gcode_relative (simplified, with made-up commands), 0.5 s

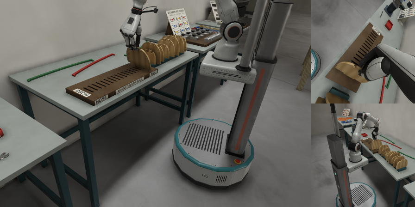R 602 221 989, 0 -36 -93, 22 91 -35, 2, tips 21 55 177, 34 78 178, 8 78 178, -15 60 80, -31 60 72. Base. Camera 26 1444 1381, 28 -81 -51, -93 -36 6

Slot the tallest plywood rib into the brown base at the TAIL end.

G91 G1 X-6.1 Y-10.7 Z1.3 A4.9 B-1.0 C-0.3 S0.0
